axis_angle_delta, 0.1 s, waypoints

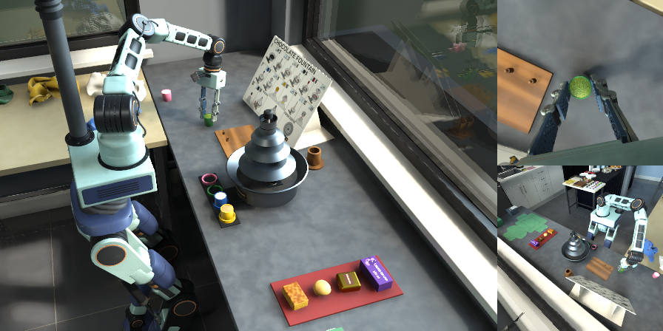R 413 410 810, -16 -14 -98, -60 80 -1, 39. Base. Camera -76 -1336 1971, 28 74 -62, 94 -35 0

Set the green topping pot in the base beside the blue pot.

position: -0.8 -2.4 2.6; rotation: 0.14 0.95 0.27 0.5; gripper: 3.6
base: 0.0 0.0 0.0
